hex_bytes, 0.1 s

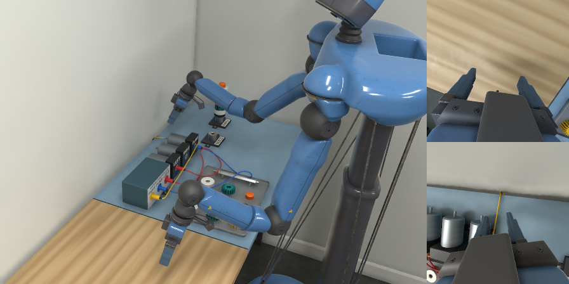R -119 1047 1911, -43 90 -5, 7 8 99, 38. L -64 1046 1067, -25 97 -7, 19 12 98, 94. Base. Camera 2012, 4 52 85, 100 -7 0

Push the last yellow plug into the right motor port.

8428028B57A67F682CB81800800800800800800000800800800
